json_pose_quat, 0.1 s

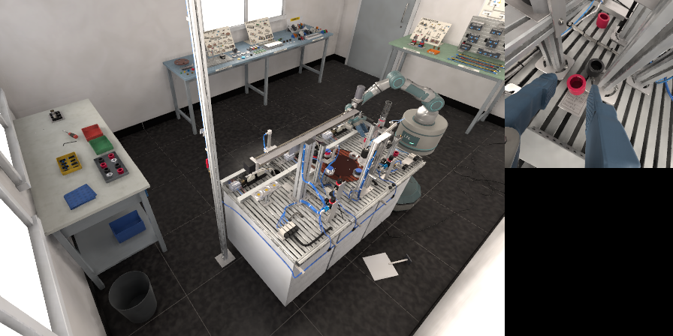R 508 -232 870, -16 65 -74, 97 24 0, 51. Base. Camera 2384 669 2240, -45 -57 -68, -78 62 0
{"arm": {"position": [0.508, -0.232, 0.870], "rotation": [0.283, -0.575, -0.736, -0.220], "gripper": 0.051}, "base": [0.000, 0.000, 0.000]}

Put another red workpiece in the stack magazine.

{"arm": {"position": [0.504, -0.214, 0.853], "rotation": [0.282, -0.575, -0.736, -0.219]}}
